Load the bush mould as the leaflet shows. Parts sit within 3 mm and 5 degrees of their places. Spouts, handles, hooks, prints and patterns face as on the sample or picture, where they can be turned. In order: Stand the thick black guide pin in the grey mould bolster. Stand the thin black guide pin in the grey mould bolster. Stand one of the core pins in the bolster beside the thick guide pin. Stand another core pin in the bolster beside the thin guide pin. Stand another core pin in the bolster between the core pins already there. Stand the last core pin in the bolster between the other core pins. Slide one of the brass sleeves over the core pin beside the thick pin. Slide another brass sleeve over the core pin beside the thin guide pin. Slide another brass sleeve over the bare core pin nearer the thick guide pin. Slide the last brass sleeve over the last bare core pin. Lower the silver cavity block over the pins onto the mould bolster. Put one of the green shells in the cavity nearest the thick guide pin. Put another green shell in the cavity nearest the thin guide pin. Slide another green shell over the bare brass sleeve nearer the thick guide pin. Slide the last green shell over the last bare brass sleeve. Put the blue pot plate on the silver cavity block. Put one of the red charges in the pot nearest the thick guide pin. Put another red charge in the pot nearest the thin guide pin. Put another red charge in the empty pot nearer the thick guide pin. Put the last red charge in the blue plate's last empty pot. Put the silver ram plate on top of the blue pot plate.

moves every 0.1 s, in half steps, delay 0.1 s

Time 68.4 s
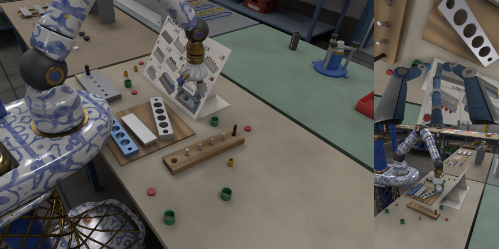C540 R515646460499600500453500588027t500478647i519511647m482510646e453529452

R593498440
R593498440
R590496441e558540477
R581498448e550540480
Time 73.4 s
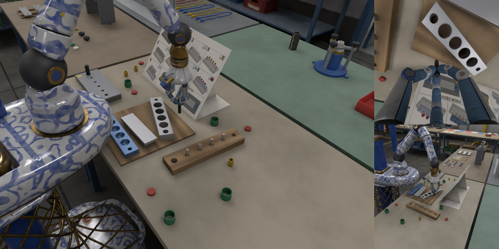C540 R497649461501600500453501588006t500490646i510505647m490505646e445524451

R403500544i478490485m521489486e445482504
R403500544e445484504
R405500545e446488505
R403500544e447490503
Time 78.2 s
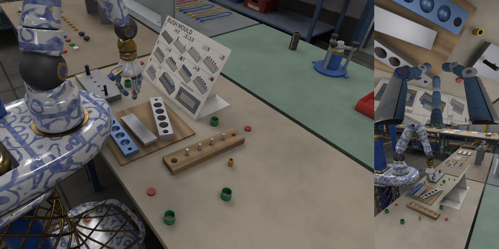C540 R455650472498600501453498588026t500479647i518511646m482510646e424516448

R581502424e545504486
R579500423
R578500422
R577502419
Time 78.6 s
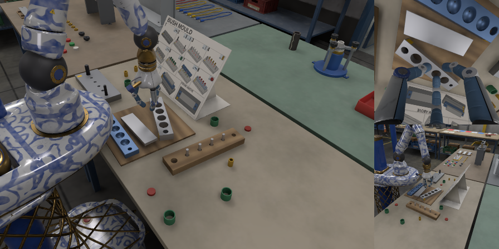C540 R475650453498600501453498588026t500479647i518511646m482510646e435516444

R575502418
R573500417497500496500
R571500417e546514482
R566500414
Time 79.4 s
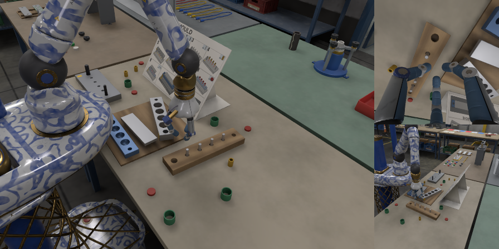C540 R504650416499600501453499588026t500479647i518511646m482510646e457522431

R515516474
R505510489
R502502496
hold
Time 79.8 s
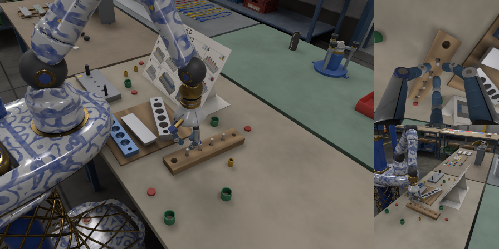C540 R507653411499600500452499588026t500479647i518511646m482510646e462525428

hold
R499510502
R498522504
R498534504498502499500
R499542502e526522506
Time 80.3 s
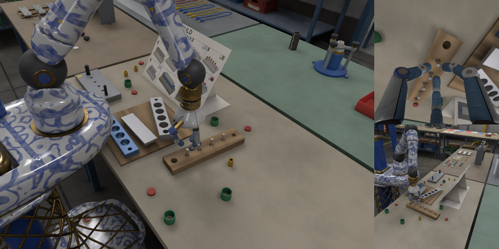C540 R507655411500600500453500588026t500479647i518511646m482510646e464526428

R499536502e523520502
R499524502e516514499
R498512499e508508497
Re501502498
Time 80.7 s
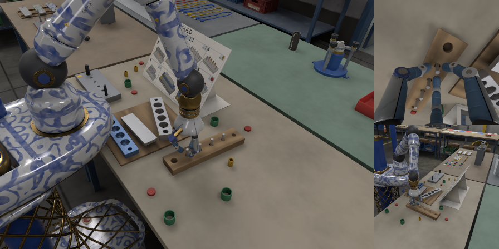C540 R507663412500600499453500588026t500479647i518511646m482510646e469530429

hold
hold
Rt500503500i498499500m502499500
Rt500505500i496498500m504498500
Rt500505500m504498500
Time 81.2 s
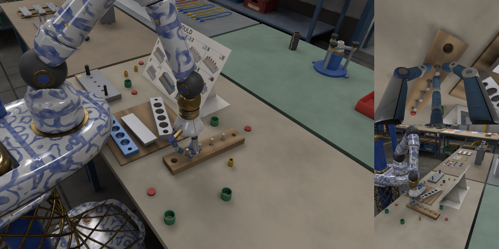C540 R507663411500600499453501588026t500479647i518511646m482510646e469530429

Rt500505500i496497500m504498500
Rt500505500i496497500m504498500
Rt500505500i496497500m504498500
Rt500505500i495498500m504498500
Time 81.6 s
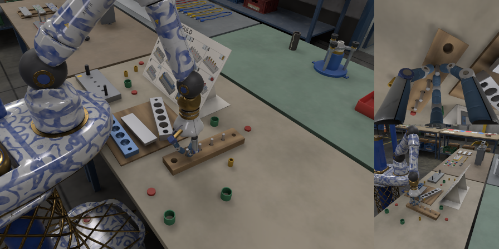C540 R507663411500600499453501588014t500486647i513508647m486508647e469530429

Rt500505500i495498500m504498500
Rt500506500i497499500m502499500
Rt500506497i493495496m508496496
Rt500511493i485491490m515491490
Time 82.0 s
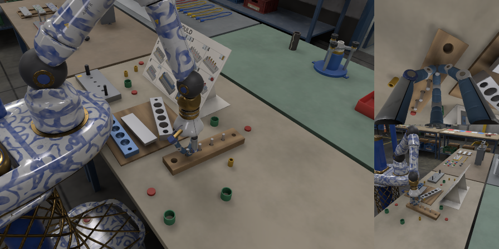C540 R507663411500600499453501588007t500491648i510506648m489507647e469530429

Rt500515489i479487484m521487484
R500498500t500514491m520488486
R500486500i480490487
R500472500m519490487
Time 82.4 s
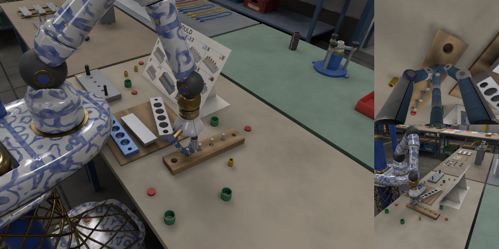C540 R507663411500600499453500588004t500492646i509504646m490505646e469530429

R496456503
R490450511
R476462531
R461482552
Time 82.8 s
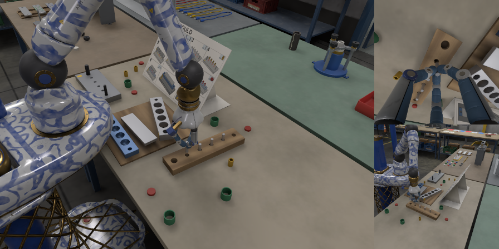C540 R506654413500600499453501588004t500492646i509505646m490505646e462525429

R449494569e458482531
R439498580e454484536
R435498584502500501500e450484534
R435498584
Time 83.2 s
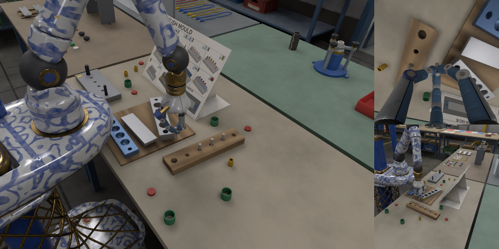C540 R495652427500600499453501588004t500492646i509505646m490505646e452520436

R435498584
R433498583
R433498583
R433500583
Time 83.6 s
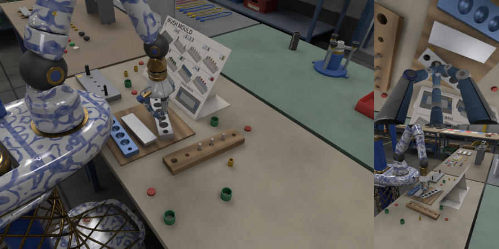C540 R481652445501600499453501588004t500492646i509505646m490505646e441518443

R431498582e450498529
R432498581e449500529
R430498582i480491486m520490487e448502524
R429498579e450502520
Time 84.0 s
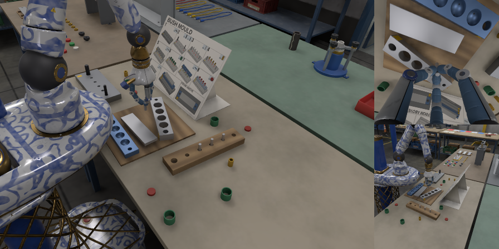C540 R466652464501600499453501588004t500492646i509505646m490505646e429517449

R427498578504498502500e450504520
R427498578
R426498575
R424496574
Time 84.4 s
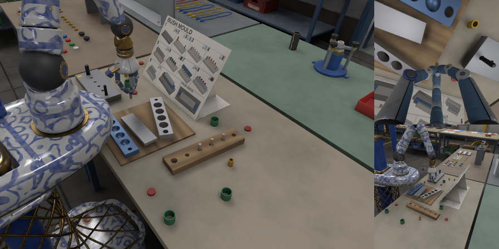C540 R450651481501600500453501588004t500492646i509505646m490505646e417519455

R424496574
R422498574
R423498572e449518522
R421500571e449522522
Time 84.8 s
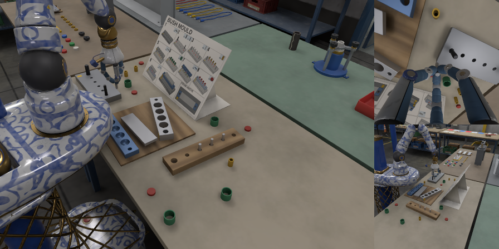C540 R433651498501600499453501588004t500492646i509505646m490505646e406522459

R421500571501500503500e455524520
R423498572
R424498570
R425500568i479492487
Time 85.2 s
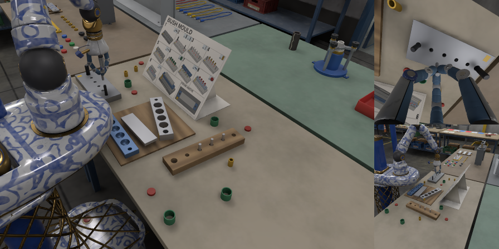C540 R418651512500600499453501588004t500492646i509505646m490505646e395527464

R434504559
R448510548
R468518529
R487522514e487520514
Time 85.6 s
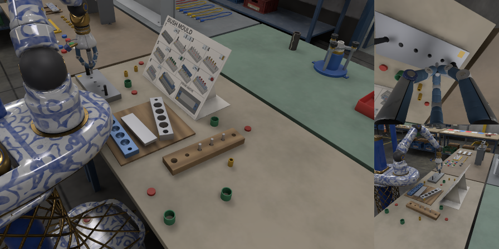C540 R401652527501600499453501588004t500492646i509505646m490505646e387534469

R496514505
hold
hold
hold
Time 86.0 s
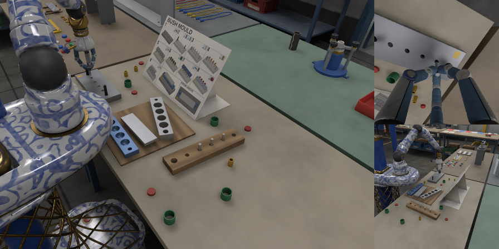C540 R399655529500600500453500588004t500492646i509505646m490505646e386537471

R504510500502500501500t500515491i476489484m523489484
R506520501504500502500t500517489i474488481m525487481
R504524500t500518489m526487481
R502524501i474488480
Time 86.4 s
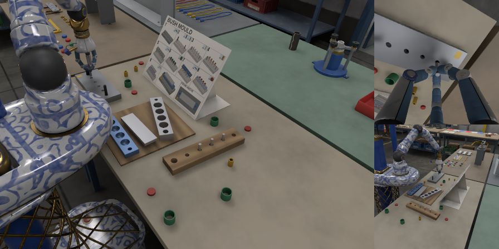C540 R400657529500600501453499588003t500492646i509505646m490506646e386538472

R500524500
R501524498
R501526498
R500526500
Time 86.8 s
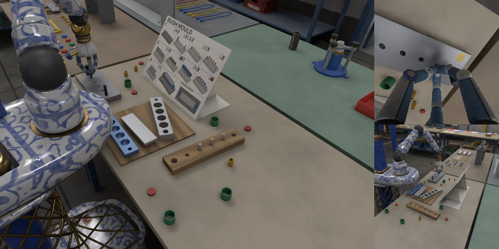C540 R400662529499600502453498588003t500493645i509505645m490506646e387540474

hold
Rt500518489i476486482m524486482
R502512501
hold
R500510500t500514492i480491488m519489488
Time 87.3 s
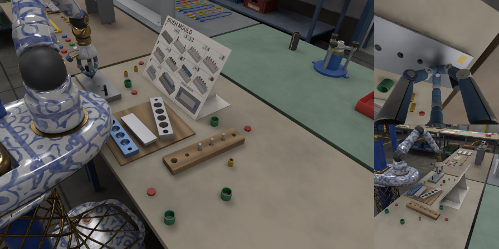C540 R400664529499600502453498588003t500493645i510504645m491505645e387541475

R500504500t500505498i493497497m507496497
R500498500t500499500i500501500m499500500
R500496500t500499500i501501500m499500500
R502496501t500498499i501501499m499501499
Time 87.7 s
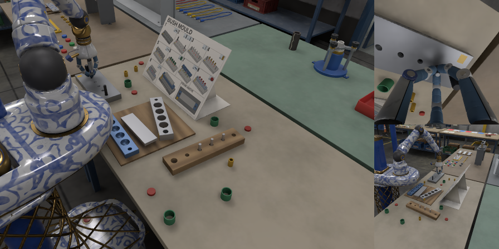C540 R400664529499600502453498588005t500492646i511504646m489506646e387541475

R502484501t500498499i501501499m499501499
R503468499t500493500i504503500m496503500
R502452496t500490501i508506500m493504501
R506444492499500502500i506505501
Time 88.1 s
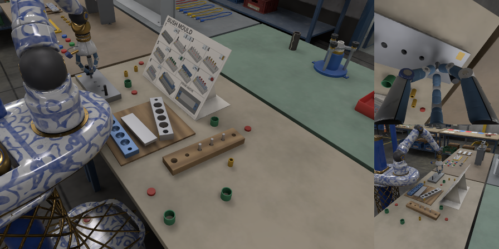C540 R400659529499600502453498588014t500486646i514506646m486508646e387539473

R524456478t500495501i503503501
R543476461e516470477
R560490445
R571498432t500499500
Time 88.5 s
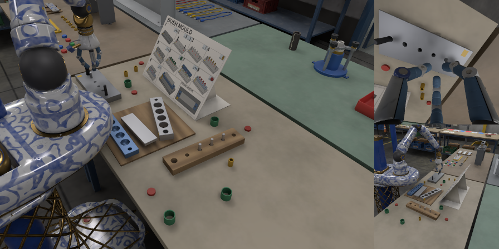C540 R407651523498600502453498588026t500479647i519510647m482511647e390531467

R579500427498500499500
R579500427
R577500428
R579500427499500497500e539480479
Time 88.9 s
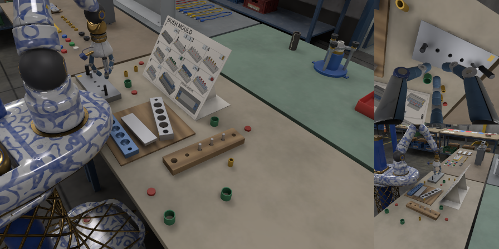C540 R424651507498600502453498588027t500479647i519510647m482511647e401524462

R579500427
R578500426
R579500427
R579500427
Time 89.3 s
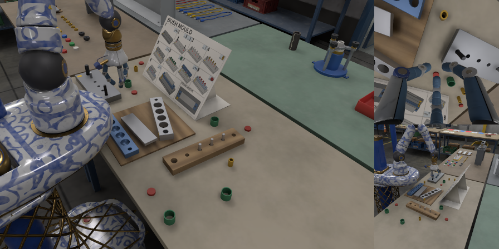C540 R439651492499600502452498588027t500479647i519510647m482511647e412520457

R579500427
R579500427e543496485
R578500425496500498500e540498486
R578500425e546500482
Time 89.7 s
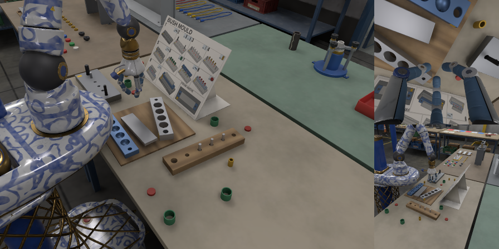C540 R459651474499600502452498588027t500479647i519510647m482511647e423518452

R580500425e549502481
R579500427e549504481
R578500426e551504482
R578500426e551508482
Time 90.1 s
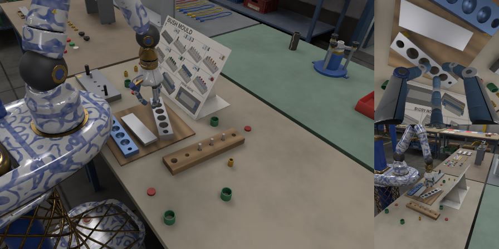C540 R476651458498600501452498588027t500479647i519510647m482511647e434518447

R578500426e551510482
R578500426499502497500
R578500425
R578500426
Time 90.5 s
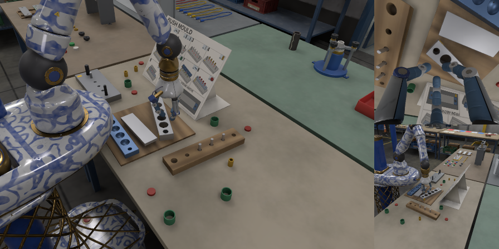C540 R491651443499600501453498588027t500479647i519510647m482511647e446520443

R578500426
R577498428e548524483
R569500435e543524485
R556504449
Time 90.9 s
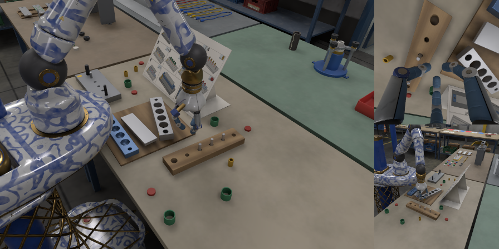C540 R510651425499600501453498588027t500479647i519510647m482511647e459525437

R537510465
R521514479498500499500
R511510492
R504504497499500497500
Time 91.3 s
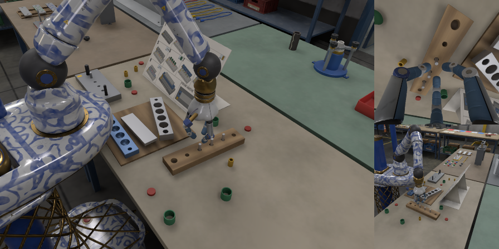C540 R518653418499600501453499588027t500479647i518510647m482511647e466530434

R500498500
hold
hold
hold
R498510499
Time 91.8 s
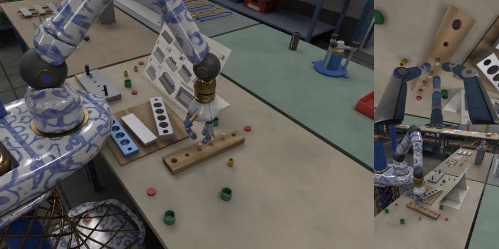C540 R518653418500600500453500588027t500479647i518510647m482511647e466530434

R498524499
R500534500
R500538500
R500534500
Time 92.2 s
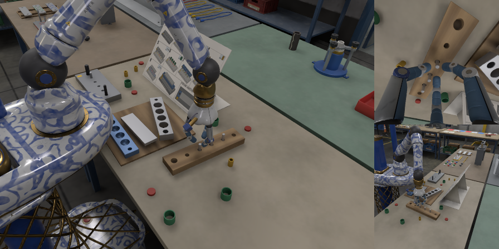C540 R518657418500600500453500588027t500479647i518510647m482511647e469532434

R500526500
R500512500
hold
hold
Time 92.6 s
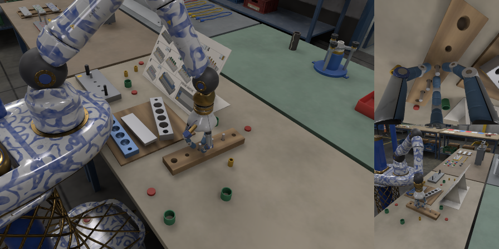C540 R518663418500600500453500588027t500479647i518510647m482511647e472535433

Rt500503500i497499500m502499500
Rt500505500i495498500m504497500
Rt500505500i495497500m504497500
Rt500505500i495497500m505497500
Rt500505500i495497500m505498500
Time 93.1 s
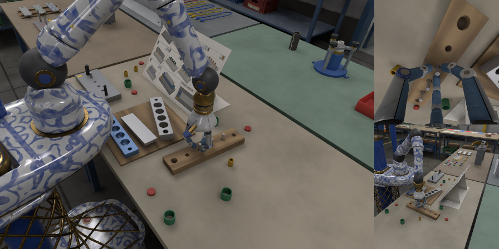C540 R518663418500600500453500588019t500483647i515509647m484509647e472535433

Rt500505500i495497500m505498500
Rt500505500i495497500m505497500
Rt500505500i495497500m505497500
Rt500503498i495497497m504497497
